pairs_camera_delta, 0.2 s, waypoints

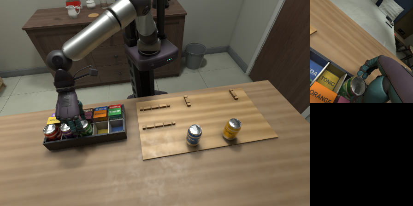R -277 81 641, 3 67 74, 16 73 -67, 46, tips 15 13 125, 23 73 126, 6 74 126, -11 43 56, -22 42 51. Base. Camera 623, -3 -67 -74

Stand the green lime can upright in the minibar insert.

position x=+6 y=-17 z=-18 rotation rx=-0.1 ry=+0.0 rz=+0.1 grip=+10 thumb thumb_x=+0 thumb_y=-6 thumb_z=+0 index index_x=+0 index_y=+9 index_z=+0 middle middle_x=+0 middle_y=+8 middle_z=+0 ring ring_x=+0 ring_y=+0 ring_z=+1 little little_x=+1 little_y=-1 little_z=+1
